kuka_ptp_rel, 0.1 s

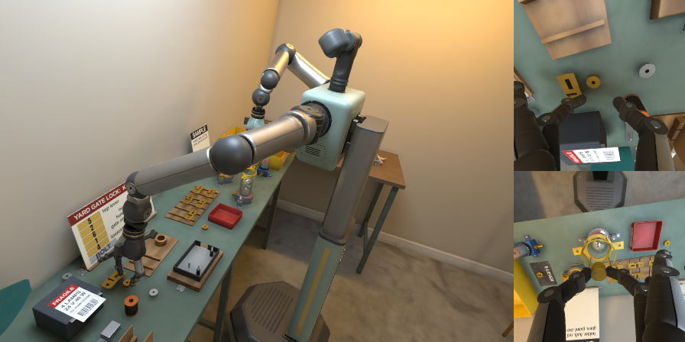R joints 115 10 -101 124 -70 17 108, 350 13 286, -1 0 -100, -12 99 0, 18, tips 0 -19 144, 23 87 142, 0 16 146, -23 79 145. L joints 92 84 -126 77 -55 -3 79, 368 704 59, 2 18 -98, -99 10 0, 40, tips 0 30 145, 23 -102 129, 0 -28 147, -23 -101 131. Torso joints 878. Base. Camera -190 1159 824, 35 -82 -46, -87 -47 16

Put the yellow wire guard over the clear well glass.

R: PTP_REL {A1 -0.77, A2 -0.27, A3 -0.65, A4 -0.13, A5 0.24, A6 -1.04, A7 -0.08}
R: GRIP(3.1)
L: GRIP(40.1)
